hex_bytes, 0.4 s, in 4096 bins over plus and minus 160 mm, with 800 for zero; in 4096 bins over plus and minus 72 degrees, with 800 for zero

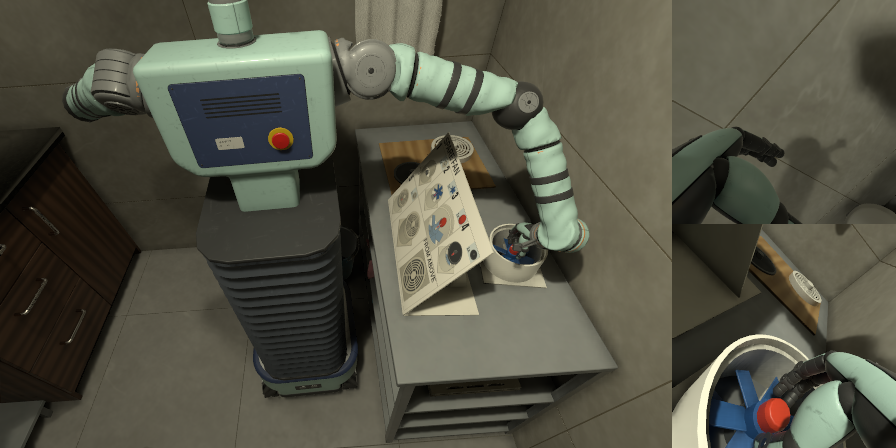R 454 754 567, 0 100 -1, 8 1 100, 36, tips 12 15 104, 20 64 105, 5 63 105. L -397 546 1029, 0 100 0, 9 0 -100, 81, tips 13 10 103, 18 -89 104, 3 -89 105. Base. Camera 817, -3 74 67, 100 4 0

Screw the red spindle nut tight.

8008008008038054C3B818008467FE7F97C87FA8007BD7F38038047FE800800800000800800800800800800800800800800800800
